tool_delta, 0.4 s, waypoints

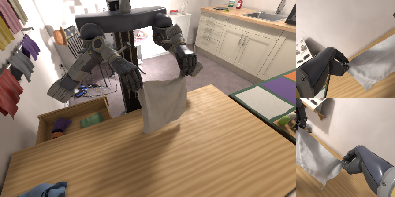R -53 361 476, 37 88 -29, 57 -47 -67, 0, tips 16 43 122, 21 56 125, 4 54 124, -13 51 122, -28 53 109. L 163 364 577, 6 88 -47, -29 47 84, 0, tips 14 -43 123, 21 -55 125, 4 -54 124, -13 -50 122, -28 -52 110. Base. Camera 1449, -2 67 74, 100 3 0

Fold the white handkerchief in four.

R502497496499500500501t500505498i499495499m500501500r500501500l500500500 L501504495500500500500t502494498i499505498m500500500r500499500l500500500 B398498501
